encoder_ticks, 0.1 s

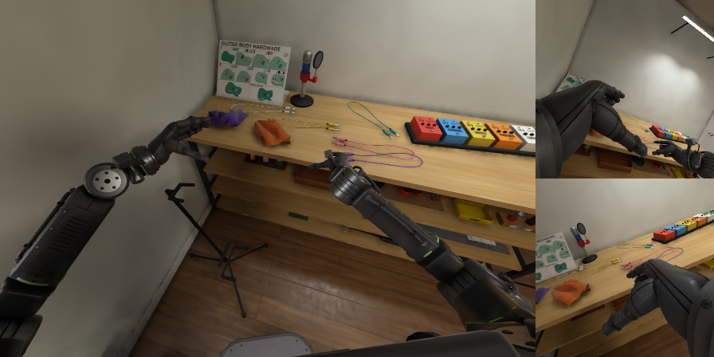R joints 20 41 -33 113 -4 -65 125, 592 -236 190, 71 42 -57, 51 -86 0, 61, tips 13 -11 103, 13 89 104, 5 37 62, -9 34 56, -18 33 51. L joints 25 43 -24 114 93 -26 29, 523 89 357, 5 -97 -22, -93 3 -36, 81, tips 13 10 103, 18 -89 104, 3 -89 105, -11 -90 102, -24 -88 86. Torso joints 791. Base. Head -6 49. Camera 131 -9 658, 65 -7 -76, -11 -99 0
2279,2514,1676,3330,1998,1305,3475,61,13,-11,103,13,89,104,5,37,62,-9,34,56,-18,33,51,2332,2541,1775,3350,3103,1754,2382,81,13,10,103,18,-89,104,3,-89,105,-11,-90,102,-24,-88,86,791,0,0,2048,1975,2605

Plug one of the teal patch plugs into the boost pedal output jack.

2279,2517,1678,3325,2003,1312,3475,60,13,-10,103,13,89,104,5,37,63,-9,34,56,-18,33,50,2339,2537,1768,3348,3090,1755,2392,81,13,10,103,18,-89,104,3,-89,105,-11,-90,102,-24,-88,86,791,4,-11,2048,1974,2604
